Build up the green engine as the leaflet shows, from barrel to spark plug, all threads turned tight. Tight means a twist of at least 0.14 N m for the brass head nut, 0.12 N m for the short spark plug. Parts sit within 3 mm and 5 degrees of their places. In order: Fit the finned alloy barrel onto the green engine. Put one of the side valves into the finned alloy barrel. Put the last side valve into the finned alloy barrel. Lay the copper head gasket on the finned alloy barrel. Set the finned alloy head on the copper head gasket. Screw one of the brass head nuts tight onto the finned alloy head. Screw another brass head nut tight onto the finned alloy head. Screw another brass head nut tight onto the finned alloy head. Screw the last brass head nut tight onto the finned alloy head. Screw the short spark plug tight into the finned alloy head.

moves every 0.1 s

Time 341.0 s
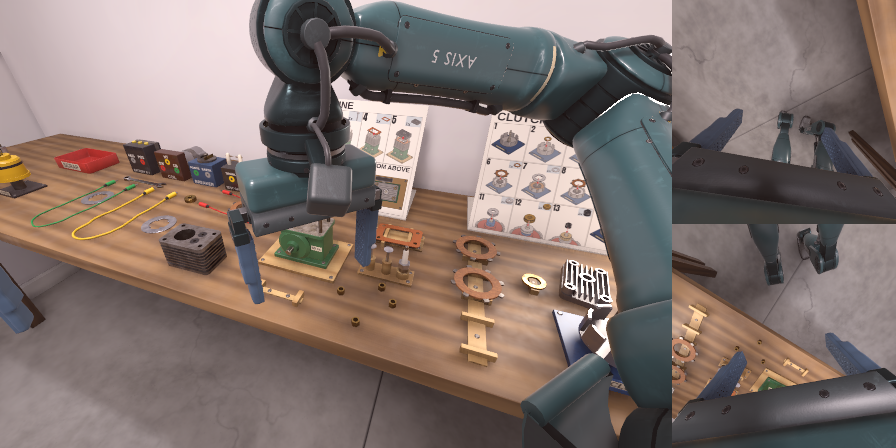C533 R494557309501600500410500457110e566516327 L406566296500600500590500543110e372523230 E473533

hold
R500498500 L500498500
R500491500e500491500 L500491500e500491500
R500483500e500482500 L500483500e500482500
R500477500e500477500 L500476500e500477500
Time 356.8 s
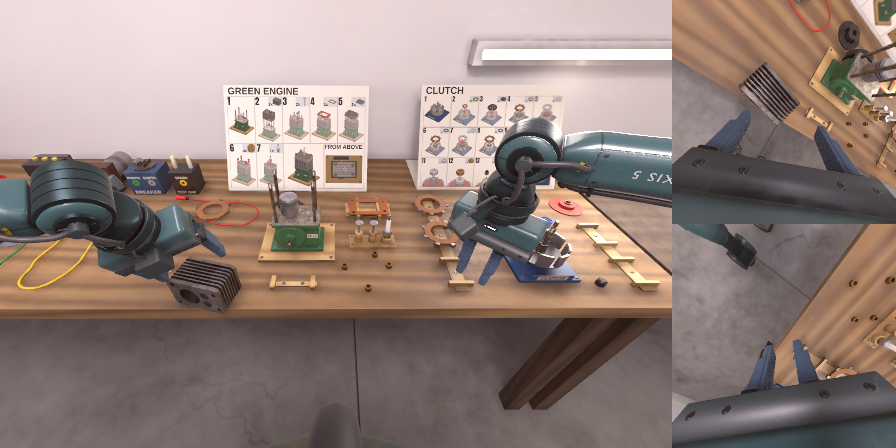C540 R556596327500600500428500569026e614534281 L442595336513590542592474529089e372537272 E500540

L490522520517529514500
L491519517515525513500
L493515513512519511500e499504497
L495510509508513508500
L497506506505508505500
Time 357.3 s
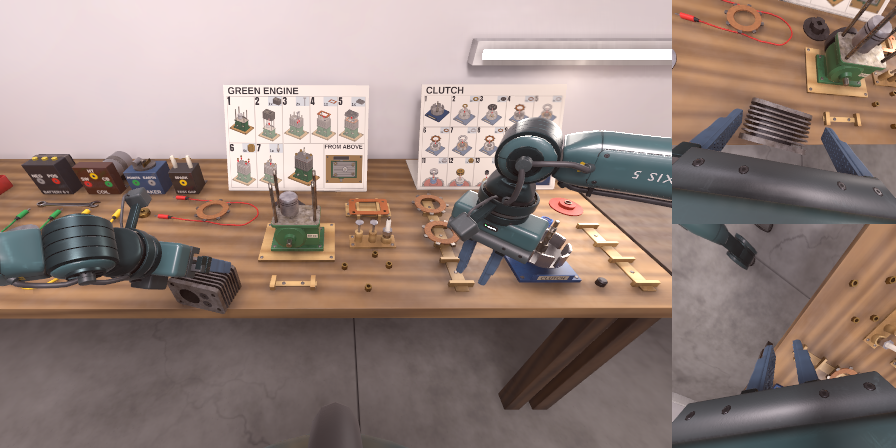C540 R556596327500600500428500569026e614533281 L437605345518579559597495477110e370540270 E500540

L498504503503504503500
L499503502502502502500
L499501501502501501500
L499500501501501501500
L500500500
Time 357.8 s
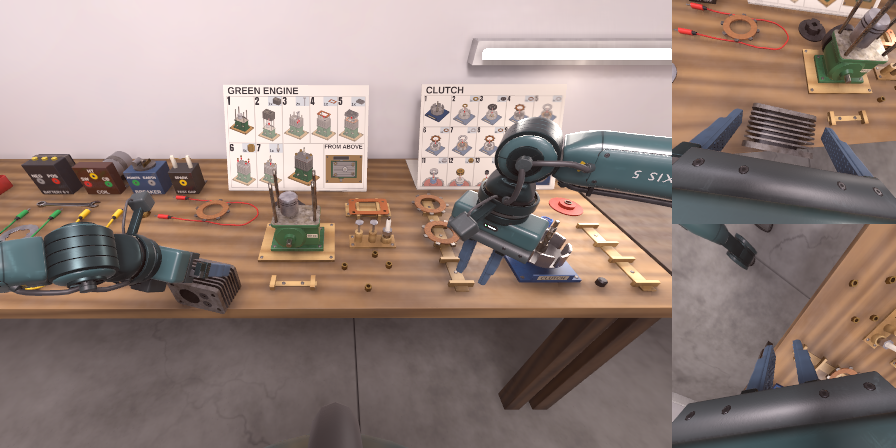C540 R556595327500600500428500569026e614533281 L436607347518577562596500472110e370541269 E500540

hold
hold
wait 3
L501503501
L501506502
L501508503
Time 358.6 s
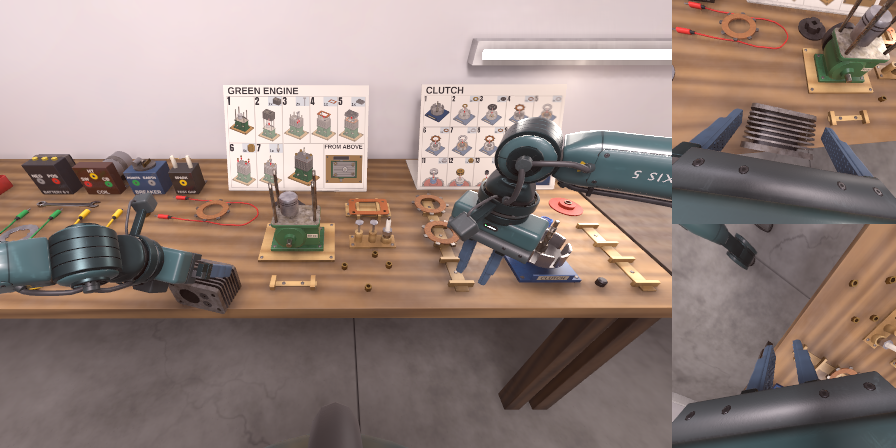C540 R556595327500600500428500569026e614533281 L437608347518577562596500472110e370542270 E500540

L501509502
L501509501
L500508501
L500505501
hold
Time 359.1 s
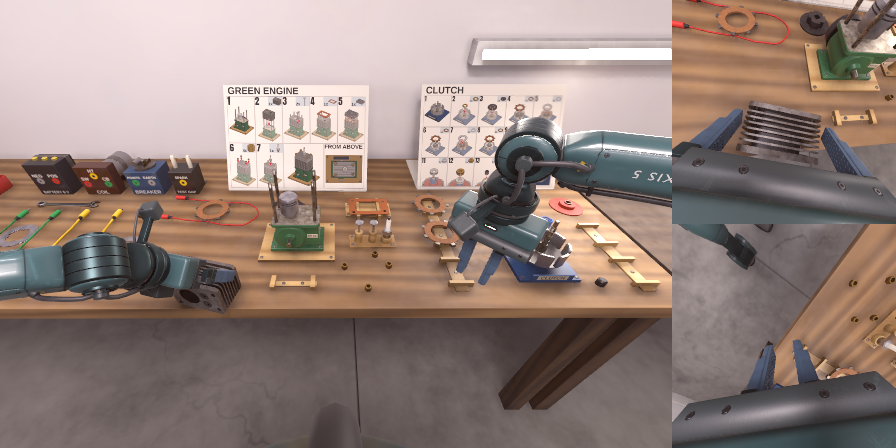C540 R556595327500600500428500569026e614533281 L437612348518577562596500472110e371543272 E500540

L500500500
hold
hold
L500508500
L500517500
L500521500
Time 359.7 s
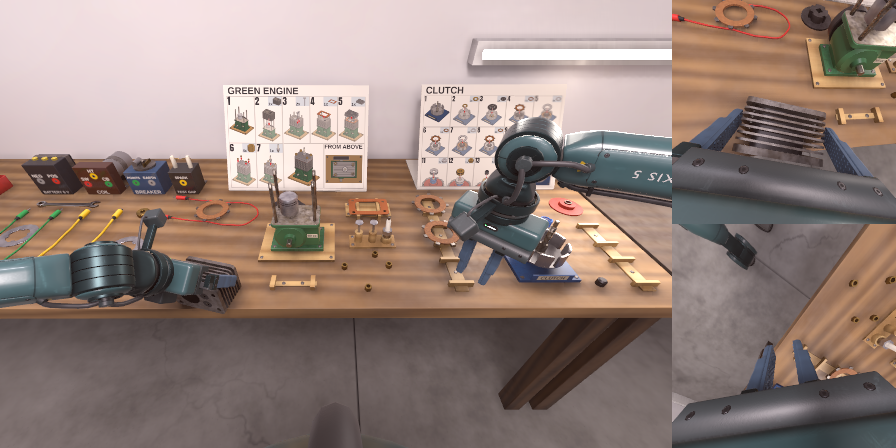C540 R556595327500600500428500569026e614533281 L437617348518577561596500472110e372544273 E500540

L500518500
L500514500
L500510500
L500506500
L500504500
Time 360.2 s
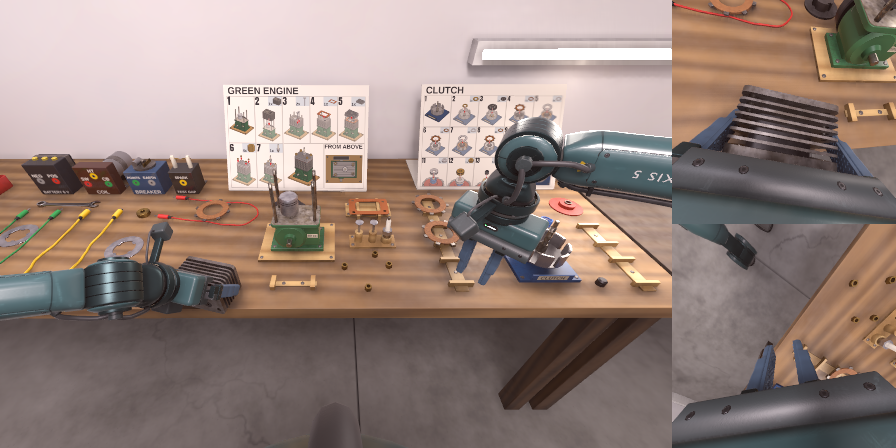C540 R556595327500600500428500569026e614533281 L437622348518577562596500472110e373547274 E500540

hold
hold
L500500500500500500489
hold
hold
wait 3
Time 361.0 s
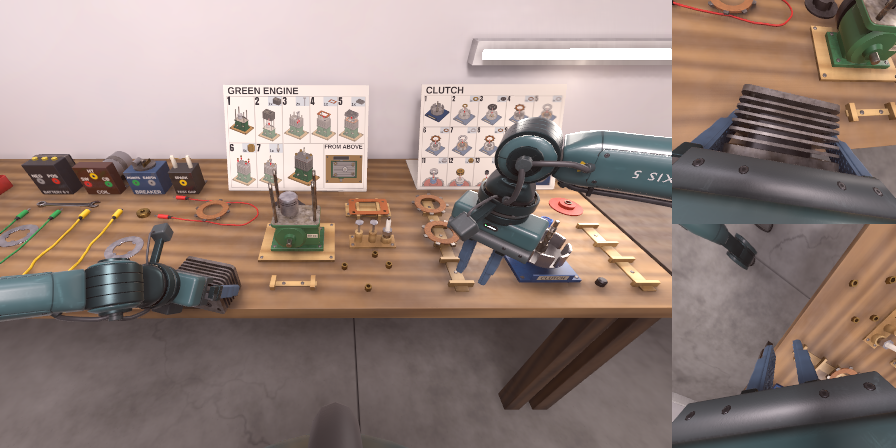C540 R556595327500600500428500569026e614533281 L437623348518577562596500472108e373547274 E500540

L500489500499499500500
L499478500496497499500
Re500499500 L497471503489492497500e502479504
L494471502481486495500
L493475503476482495500
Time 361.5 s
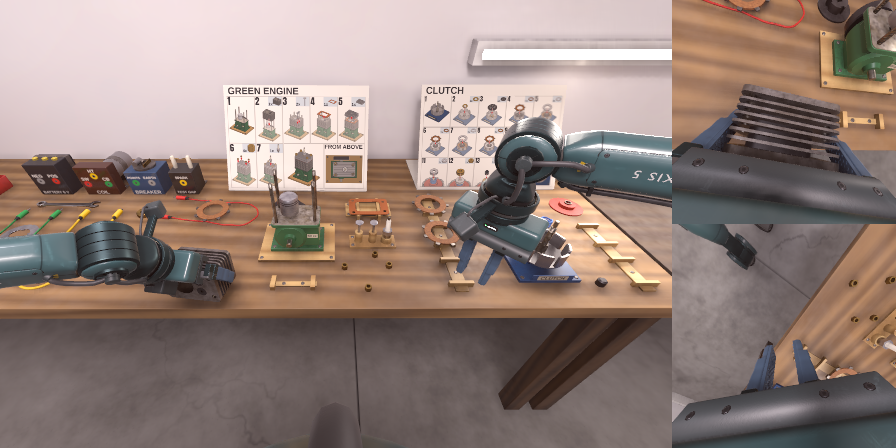C540 R556596327500600500428500569026e615533281 L436616348515584553598495481108e374541276 E500540

L493479502474479496500
L494480502475478498500
L494481502476478500500
L495483502481482501500
L496487501486487502500
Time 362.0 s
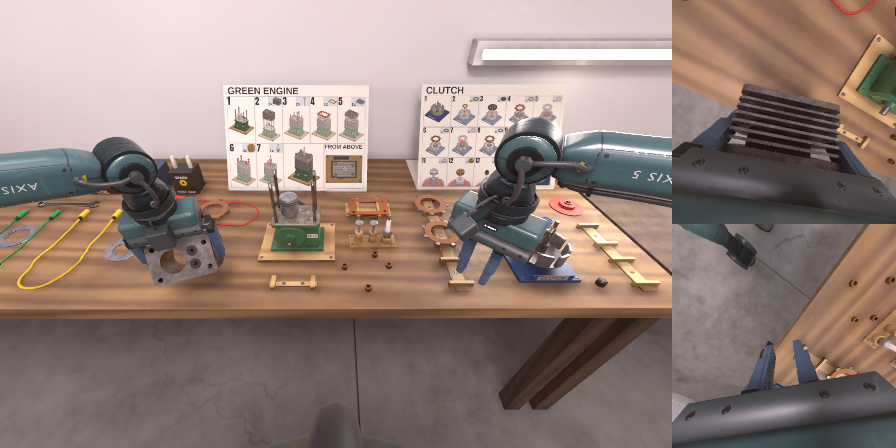C540 R556596327500600500428500569026e614533281 L432606349503599511597494525108e383534287 E500540

L497491500491491502500
L499493500494494501500
L499495500497496501500
L499496501498498500500
hold
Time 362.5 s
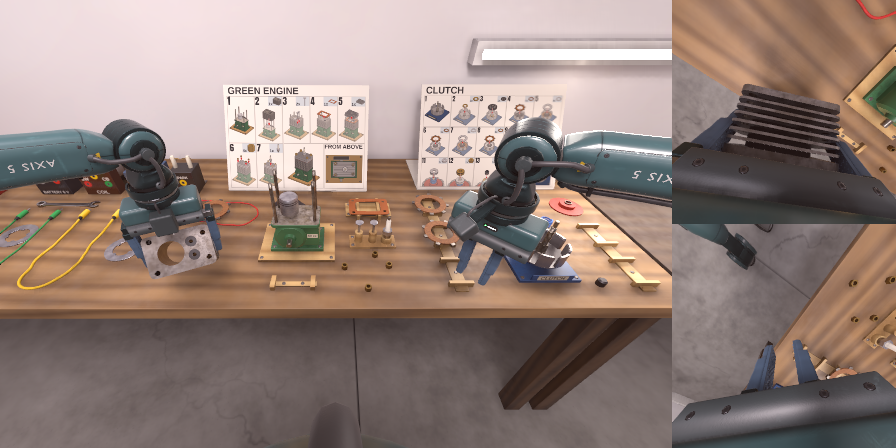C540 R556596327500600500428500569026e614533281 L431603349500600500593500536108e386533291 E500540

L500498500500500500500
hold
hold
B501500500
B508501500
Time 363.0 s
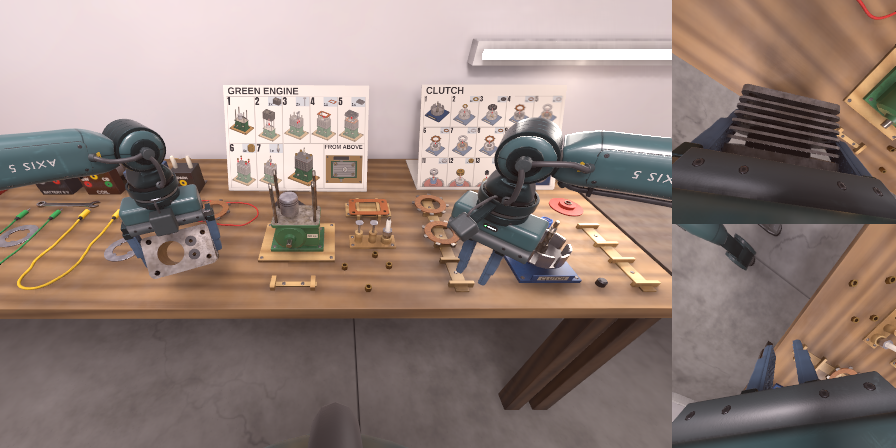C540 R556596327500600500428500569026e615533281 L431603349500600500593500536108e386533291 E500540

B520502500
B534504500
B546506500
B555507501
B560507501
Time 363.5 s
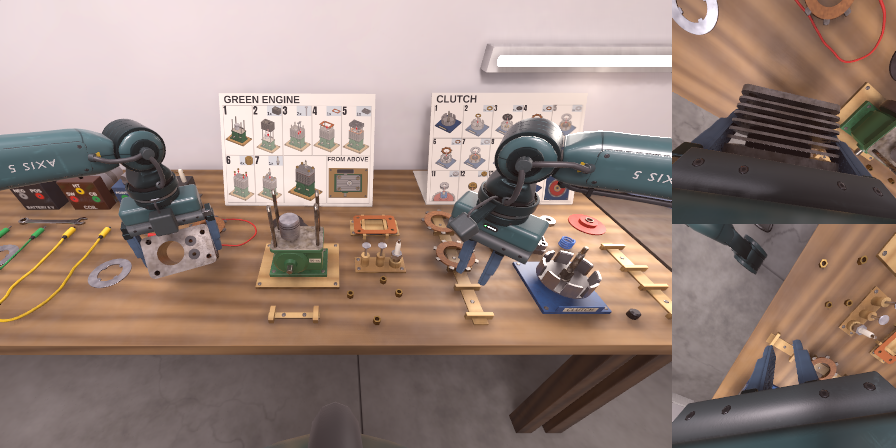C540 R556596327500600500428500569026e615533281 L431603349500600500593500536108e386533291 E500540

B562507500
B560507500
B555507500
B547506501
B536505500
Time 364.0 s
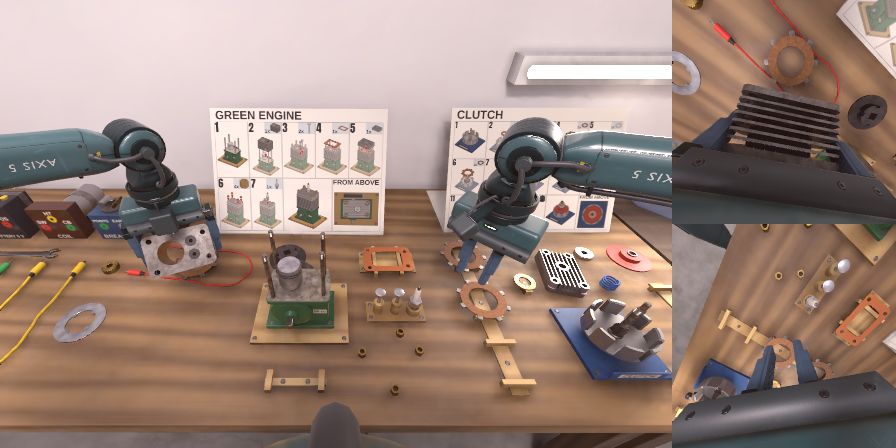C540 R556596327500600500428500569026e615533281 L431603349500600499593500536108e386533290 E500540

B523503500
B510501500
hold
hold
hold
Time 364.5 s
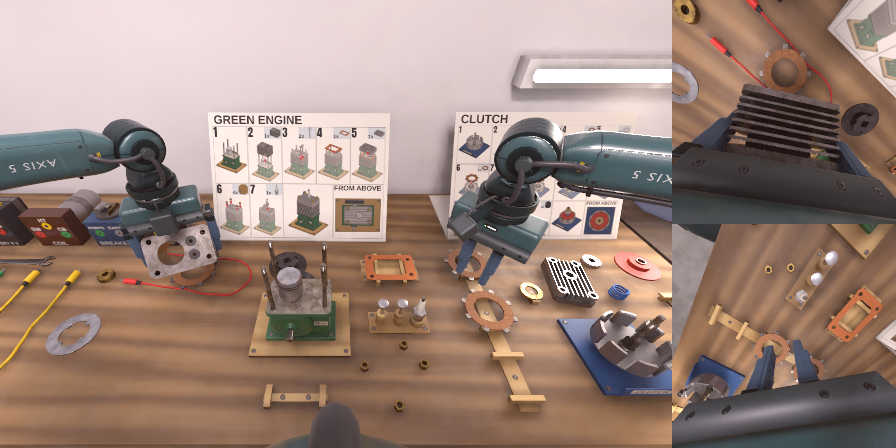C540 R556596327500600500428500569026e614533282 L431603349500600500593500536108e386533291 E500540

hold
hold
hold
L501501491495497495500
L503505481490493489500
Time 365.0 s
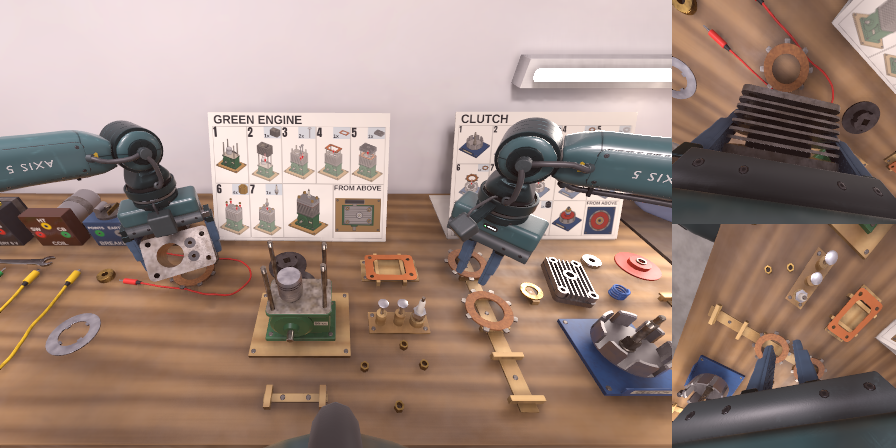C540 R556596327500600500428500569026e614533281 L431604347505600495592497539108e386533290 E500540

L503509471484489485500
L504510466480487483500
L504511463477486482500
L504510463476487482500
L504510464475488484500
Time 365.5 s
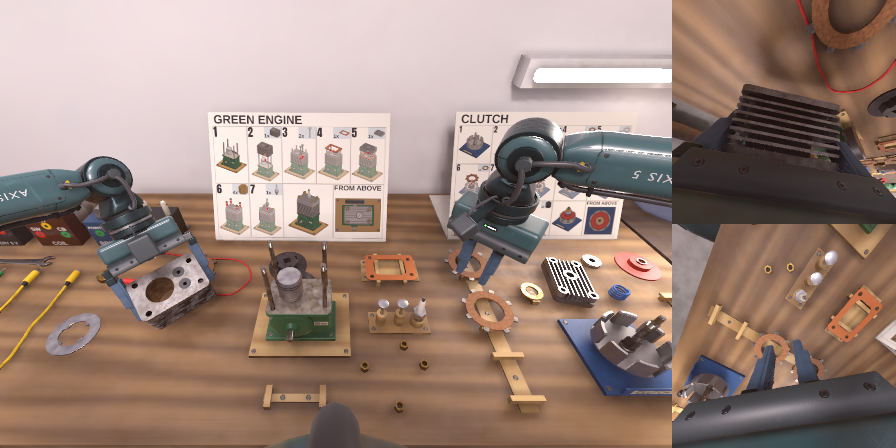C540 R556596327500600500428500569026e615533281 L433611328539584462578492562108e380542285 E500540

L504509466475489485500
L503511473480492488500
L501514481486494492500e500511499
L501517490492497496500e504508505
L501518497
